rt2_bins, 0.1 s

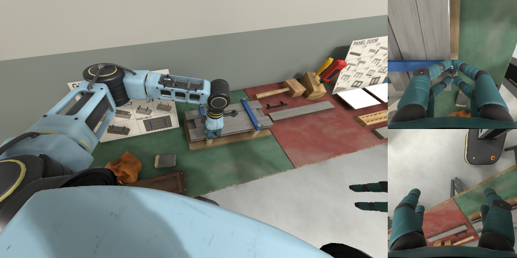R 245 -402 291, 0 0 -100, 0 100 0, 112, tips 19 -66 131, 19 66 131, -19 66 131, -19 -66 131. L 417 26 126, 0 0 -100, -89 -45 0, 0, tips 19 7 130, 19 -8 131, -19 -7 130, -19 8 130. Base. Head 16 58. Camera 119 18 618, 51 15 -85, 27 -96 0

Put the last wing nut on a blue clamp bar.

0 128 128 128 128 128 128 0 128 128 128 128 128 128 128 128 128 128 128 128 128 128 126 128 128 128 255 128 128 128 128 128 128 128 128 128 128 128 128 128 128 128 128 128
